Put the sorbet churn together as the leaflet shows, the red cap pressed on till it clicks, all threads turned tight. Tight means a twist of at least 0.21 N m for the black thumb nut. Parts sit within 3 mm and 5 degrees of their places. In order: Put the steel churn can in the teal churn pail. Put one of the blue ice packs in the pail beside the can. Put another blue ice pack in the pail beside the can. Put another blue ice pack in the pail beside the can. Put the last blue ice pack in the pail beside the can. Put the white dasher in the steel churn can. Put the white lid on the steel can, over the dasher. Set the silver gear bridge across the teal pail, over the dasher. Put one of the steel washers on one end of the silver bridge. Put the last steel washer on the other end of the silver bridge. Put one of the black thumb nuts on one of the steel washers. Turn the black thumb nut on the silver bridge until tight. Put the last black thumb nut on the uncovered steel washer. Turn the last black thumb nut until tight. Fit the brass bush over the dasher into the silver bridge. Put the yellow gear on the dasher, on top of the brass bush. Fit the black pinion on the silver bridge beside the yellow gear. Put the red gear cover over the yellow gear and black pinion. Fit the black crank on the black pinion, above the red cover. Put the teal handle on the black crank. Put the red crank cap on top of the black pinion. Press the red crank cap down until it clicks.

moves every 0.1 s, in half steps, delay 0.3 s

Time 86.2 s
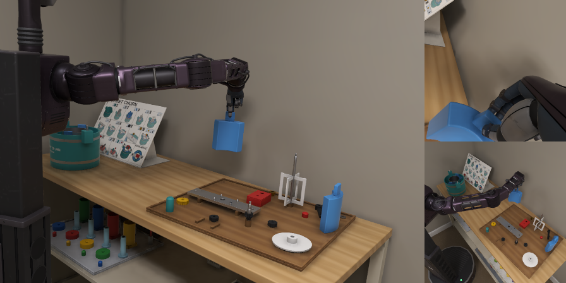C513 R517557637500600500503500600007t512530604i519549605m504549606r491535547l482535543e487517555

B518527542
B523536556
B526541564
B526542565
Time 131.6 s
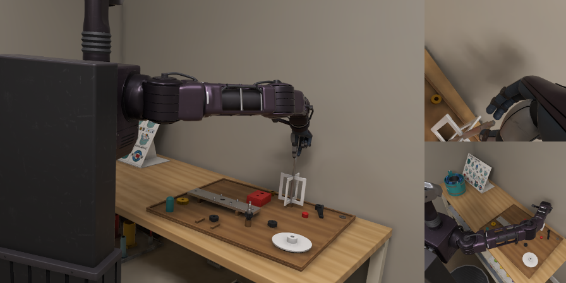C513 R580586598500600500543500590020t512523604i520555605m506556605r492534555l482533550e544529516

hold
hold
hold
hold
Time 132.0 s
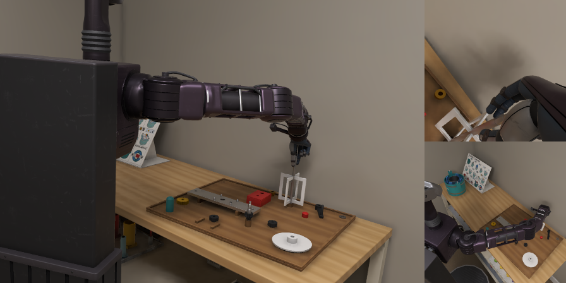C513 R580591598500600501543500590020t512523604i520555605m506556605r492534555l482533550e543531517

Rt500505500i500495500m499496500
R498498498
Rt500505500i500495500m500496500
Rt500504500i500495500m500496500
Rt500504500i500495500m500496500
Rt500504500i500495500m500496500
Rt500504500i500494500m500496500
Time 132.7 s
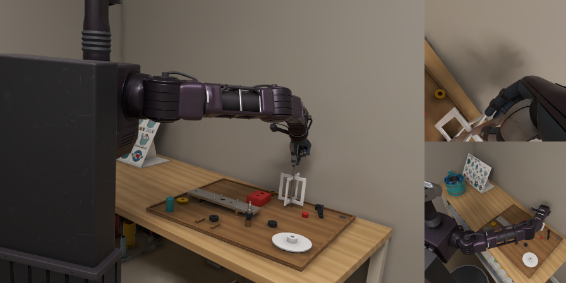C513 R580591598500600501543499590011t513528604i520550605m505552605r492534555l482533550e543531517

Rt500501500i500496500m501500500
Rt500506498i499498499m500498499l500500499
Rt501511496i499497498m499496498r500500498l501500498
R496496499t502514494i499496497m499494496
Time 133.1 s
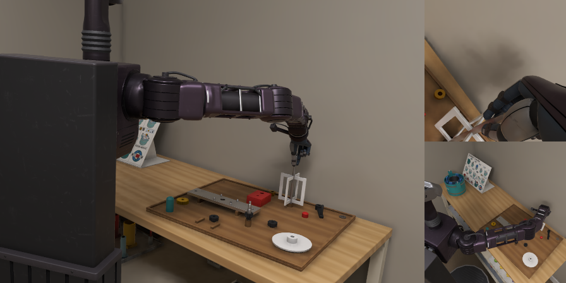C513 R580591598500600501543499590004t513530605i520545606m505548606r492534555l482533550e543531517

R496484499t501510496i499496498m499494497r500500497l501500498
R496472497t501510497i499496499m500493497l501500498
R496462497i499496499m500492497r500500498
R496460497r500500498l500500498
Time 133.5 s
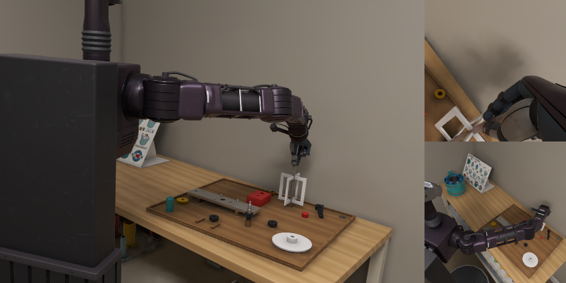C513 R580591598500600500543500590000t513534604i520544605m505549605r492534554l482533549e543531517

R496458499498500500500t500511496r500500498l500500498
R496458499r500500498
R496458499t500512495i498496498m500492496r500500498l500500498
R496464497r500500498
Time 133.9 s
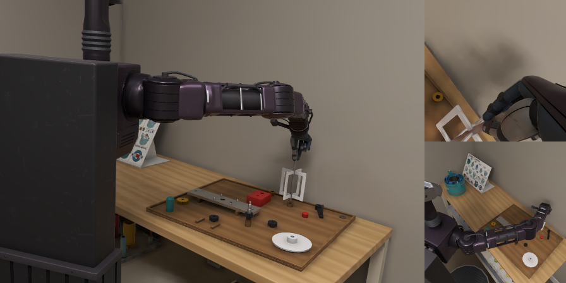C513 R580584598500600501543499590000t513533604i520543605m505548605r492534551l483533546e544527516

R496474497
hold
hold
hold
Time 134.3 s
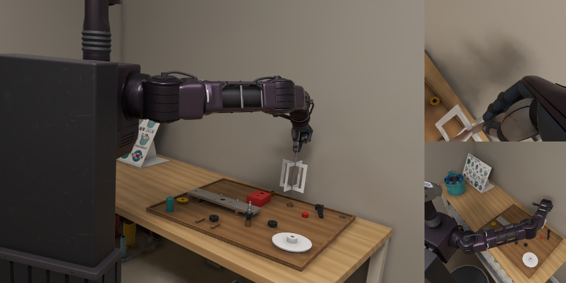C513 R580577598500600500543500590000t513533604i519543605m505549605r492533549l482533544e544525515

B501502500
B503507500
B505515500
B508523500
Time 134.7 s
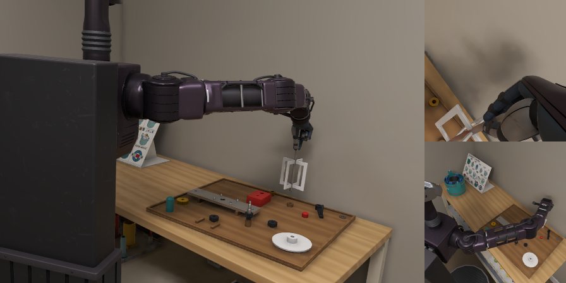C513 R580577598500600500543500590000t513533604i519543605m505549605r492533549l482533544e544524515

B511531501
B514538501
B516545501
R498498500t499512496i500497499m499491496r500501499l500501499 B519551501
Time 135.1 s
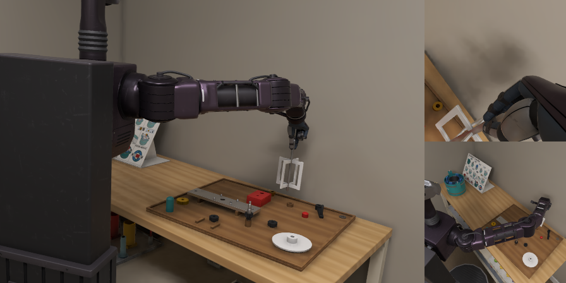C513 R573577602500600500543500590000t513533604i519543605m505549605r492533549l482533544e536524521

B521556501
B522560501
B522563501
B524566501
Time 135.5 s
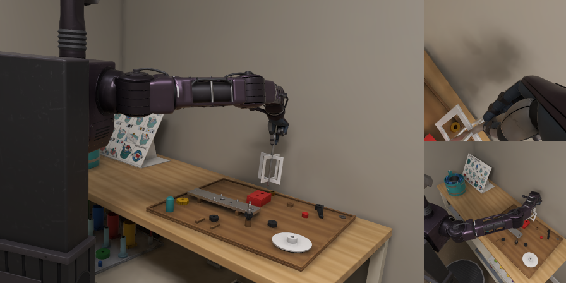C513 R556577615500600500543500590000t513534604i520543605m505549605r492534548l482533544e517524535

Rm500490495r499501499l500501499 B525567501
B525568501
B524568501
B524566501
